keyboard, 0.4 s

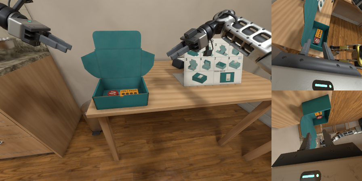R 164 113 431, -82 57 -5, 7 2 -100, 40. L -275 73 386, 80 58 18, 23 -3 -97, 41. Base. Head -7 36. Camera 1120, 0 59 81, 100 0 0

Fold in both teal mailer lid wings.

B 25 0 0.8
